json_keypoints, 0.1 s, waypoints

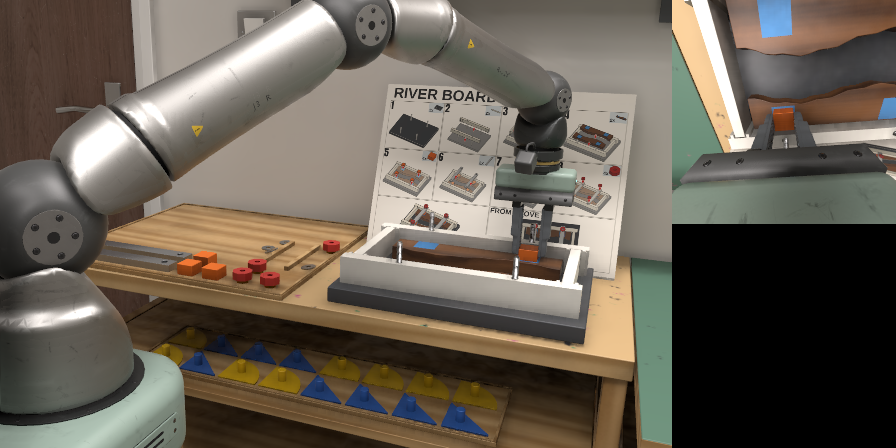R 603 -390 67, 1 0 -100, 1 100 0, 27. Base. Camera -430 -472 375, 90 35 -27, 36 -93 2
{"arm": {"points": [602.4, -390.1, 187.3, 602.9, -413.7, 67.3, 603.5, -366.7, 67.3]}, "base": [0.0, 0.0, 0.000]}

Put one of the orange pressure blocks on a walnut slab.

{"arm": {"points": [603.2, -390.7, 187.2, 602.9, -418.7, 67.1, 603.6, -361.7, 67.4]}, "base": [0.0, 0.2, 0.000]}
